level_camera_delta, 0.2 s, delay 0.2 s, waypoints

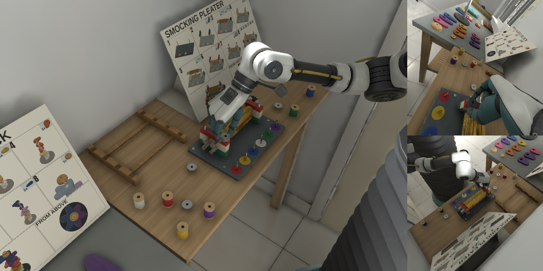R 81 694 687, 0 100 0, -79 0 -61, 12, tips 14 27 125, 15 64 126, 7 45 70, -10 41 62, -21 40 56. Base. Camera 789, 2 71 70, 100 -3 0

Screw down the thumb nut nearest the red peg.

R500500499500502500505t492498500i508502500m500500499r500500498l500500500 B500500500
